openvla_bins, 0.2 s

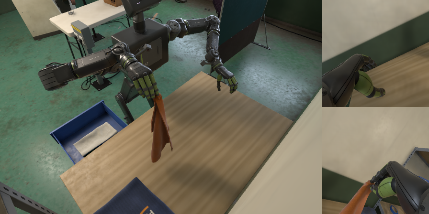R -23 -51 734, 44 88 18, 32 3 -95, 0, tips 15 35 124, 22 50 126, 4 47 126, -13 47 122, -27 49 109. L 381 -101 1172, 12 94 32, -60 -19 78, 70, tips 15 -4 125, 21 -89 125, 4 -89 125, -12 -90 122, -27 -90 109. Base. Camera 1849, -5 -65 -76

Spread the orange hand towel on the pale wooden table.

146 120 129 124 126 121 0 128 128 128 128 128 128 128 128 128 128 128 128 128 128 128 128 128 128 128 128 128 186 128 128 128 128 128 128 128 128 128 128 128 128 128 128 128 128 128 128
